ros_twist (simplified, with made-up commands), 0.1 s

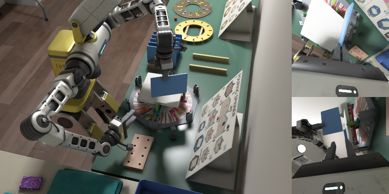R 296 -231 140, 39 92 0, 0 0 -100, 30. L 409 -74 236, 0 1 -100, 36 -93 -1, 3. Base. Camera 611 -1177 1227, -18 69 -70, 98 21 -5

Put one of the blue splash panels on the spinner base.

right_twist: {linear: {x: 0.000, y: 0.000, z: 0.000}, angular: {x: 0.00, y: 0.00, z: 0.00}}
right_gripper: {position: 0.030}
left_twist: {linear: {x: 0.062, y: -0.187, z: -0.067}, angular: {x: -0.02, y: -0.01, z: 0.27}}
left_gripper: {position: 0.000}
cmd_vel: {linear: {x: 0.000, y: 0.000}, angular: {z: 0.00}}
